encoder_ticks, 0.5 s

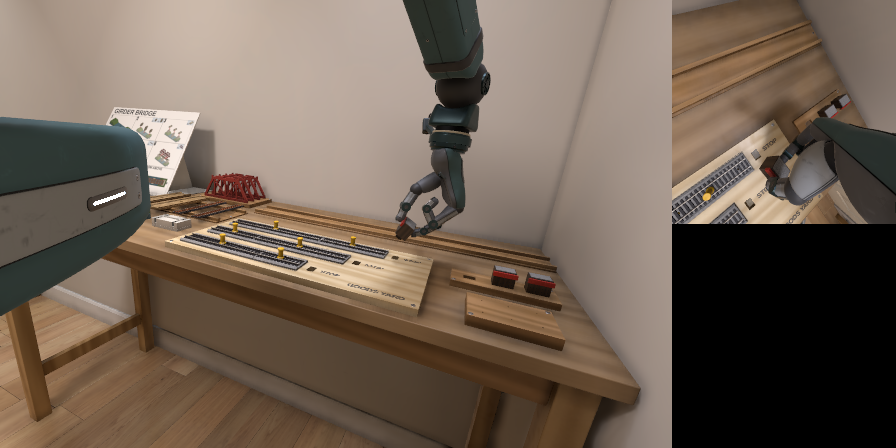R joints -45 55 70 61 57, 445 438 88, -64 7 -76, 74 -21 -64, 12, tips 15 27 124, 15 64 125, 6 44 63. Torso joints 643. Base. Camera 280 -81 226, 6 96 -27, 100 -4 8
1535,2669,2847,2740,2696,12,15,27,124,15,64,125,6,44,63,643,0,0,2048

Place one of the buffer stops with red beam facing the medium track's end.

1530,2695,2840,2737,2739,0,15,34,122,16,58,123,6,45,63,643,0,0,2048
